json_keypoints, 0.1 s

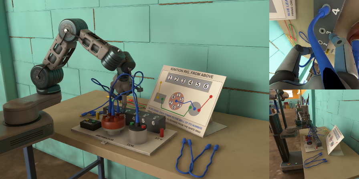R 498 -158 134, 34 51 -79, -85 52 -3, 9, tips 0 -13 156, 76 0 162, 0 15 157, -97 0 156. Base. Camera -397 -1076 529, 71 65 -27, 67 -74 -2
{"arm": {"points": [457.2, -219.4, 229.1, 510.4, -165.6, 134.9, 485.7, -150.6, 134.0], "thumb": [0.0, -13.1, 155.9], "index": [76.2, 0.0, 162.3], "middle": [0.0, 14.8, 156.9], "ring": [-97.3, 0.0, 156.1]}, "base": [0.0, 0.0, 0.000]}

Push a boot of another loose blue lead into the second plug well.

{"arm": {"points": [459.4, -217.7, 204.0, 510.7, -151.8, 117.3, 493.6, -141.5, 117.3], "thumb": [0.0, 3.8, 146.0], "index": [98.1, 0.0, 155.3], "middle": [0.0, -13.8, 138.1], "ring": [-97.7, 0.0, 155.7]}}
